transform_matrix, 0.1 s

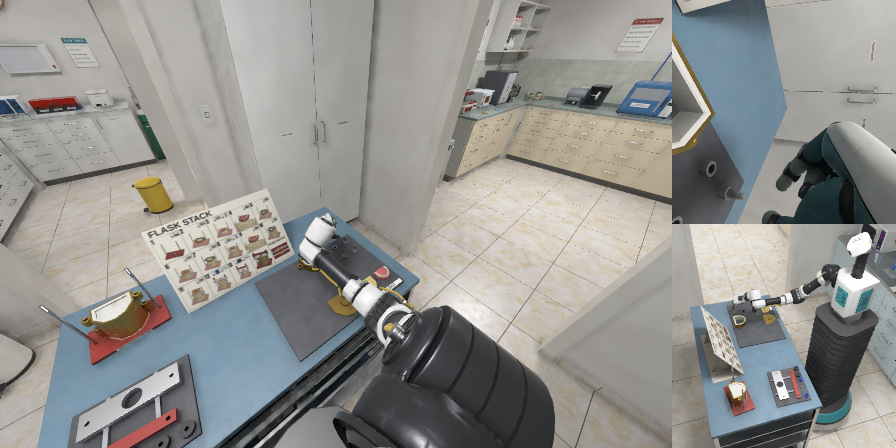R 478 -595 974, -18 -68 -71, 97 -26 0, 10, tips 15 29 124, 15 64 125, 6 44 74, -10 40 66, -22 39 59. Base. Head -51 38. Camera 46 -76 1558, 50 -61 -62, -77 -63 0
matrix: 0.186 0.966 -0.181 0.478 0.686 -0.260 -0.679 -0.595 -0.703 0.002 -0.711 0.974; gripper: 0.010; thumb: 0.015 0.029 0.124; index: 0.015 0.064 0.125; middle: 0.006 0.044 0.074; ring: -0.010 0.040 0.066; little: -0.022 0.039 0.059
base: 0.000 0.000 0.000
head: -0.883 0.663

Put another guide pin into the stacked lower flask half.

matrix: 0.186 0.966 -0.182 0.478 0.685 -0.260 -0.681 -0.593 -0.705 0.002 -0.710 0.974; gripper: 0.009; index: 0.016 0.064 0.125
base: -0.005 -0.019 -0.025
